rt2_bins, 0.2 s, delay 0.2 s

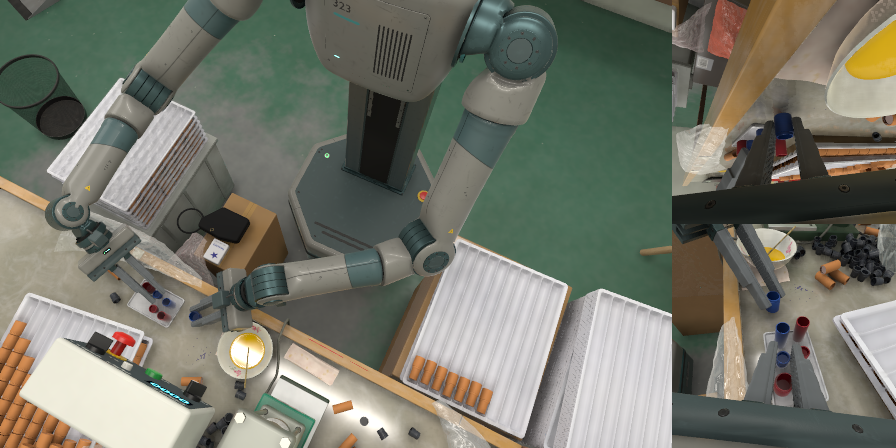R 671 -281 42, 24 71 -67, 95 -32 0, 18. L 674 -168 32, 43 -60 -67, 81 59 0, 23. Base. Camera 699 189 1136, -31 -14 -94, -42 91 1

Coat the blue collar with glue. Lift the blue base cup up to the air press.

0 128 129 137 128 128 128 255 116 150 150 98 172 146 218 128 128 128
